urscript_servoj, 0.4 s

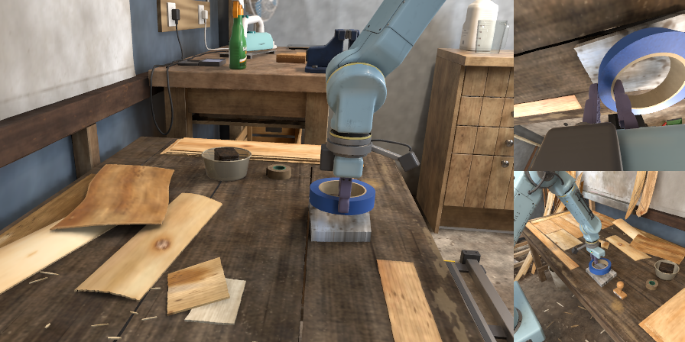R joints -6 38 4 110 -15 37 5, 541 77 61, 1 0 -100, 0 -100 0, 18. Torso joints 367. Camera 594 764 350, 12 -94 -33, -99 -14 1
servoj([-0.1058, 0.6664, 0.0732, 1.9150, -0.2543, 0.6418, 0.0789])
rq_move(192)
set_torso([0.367])

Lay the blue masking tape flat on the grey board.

servoj([-0.1059, 0.6923, 0.0695, 1.9157, -0.2496, 0.6113, 0.0874])
rq_move(254)
